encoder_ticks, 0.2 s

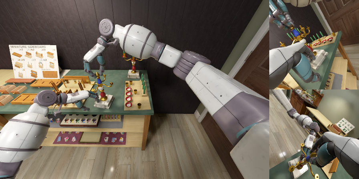R joints 110 32 -68 79 107 -80 -47, 796 -46 250, 0 1 -100, -5 100 1, 18, tips 22 38 154, 34 77 154, 9 75 155. L joints 65 28 -31 94 79 -65 -42, 769 41 42, 13 -34 -93, -29 88 -36, 61, tips 22 -17 153, 30 -99 155, 6 -99 154. Torso joints 422. Base. Head -24 40. Camera 216 -34 565, 71 -32 -63, -41 -91 0
3304,2411,1274,2948,3267,1136,1511,18,22,38,154,34,77,154,9,75,155,2784,2366,1700,3113,2948,1304,1568,61,22,-17,153,30,-99,155,6,-99,154,422,0,0,2048,1773,2498

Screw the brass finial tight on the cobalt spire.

3306,2446,1259,3018,3187,1218,1709,0,24,59,147,32,66,151,8,68,150,2789,2364,1686,3099,2935,1293,1576,58,22,-17,153,30,-99,155,6,-92,156,421,0,0,2048,1773,2498
